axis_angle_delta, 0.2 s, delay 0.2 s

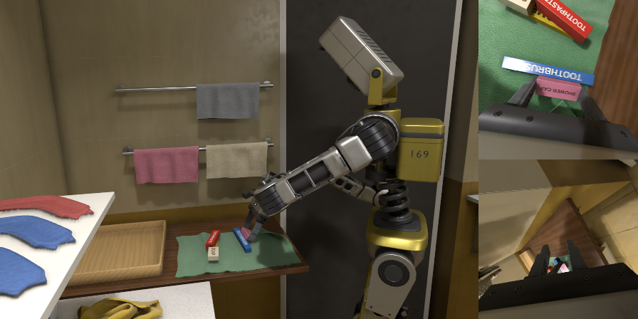R 413 -110 94, 69 11 -71, -70 -11 -70, 34. L 465 73 26, 36 30 -88, 63 -77 0, 79. Base. Camera -9 1129 571, 42 -88 -23, -91 -42 -3

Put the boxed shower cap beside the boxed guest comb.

left position: -0.8 -0.8 0.5; rotation: -0.82 0.41 0.40 3.4; gripper: 7.5
base: 0.0 0.0 0.0
